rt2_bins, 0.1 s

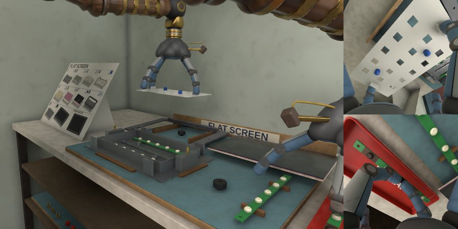R 591 -420 814, 0 5 -100, 100 8 0, 5, tips 0 -12 163, 139 0 161, 0 13 163, -140 0 160. L 756 176 958, 0 0 -100, 8 -100 0, 195, tips 0 112 177, 140 0 161, 0 -117 174, -139 0 161. Camera 145 -500 1026, 66 73 -18, 75 -67 2

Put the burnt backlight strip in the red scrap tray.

0 128 128 124 128 128 128 255 128 128 128 128 128 128 128 128 128 128 128 128 128 128 128 128 128 128 1 128 128 128 128 128 128 128 128 128 128 128 128
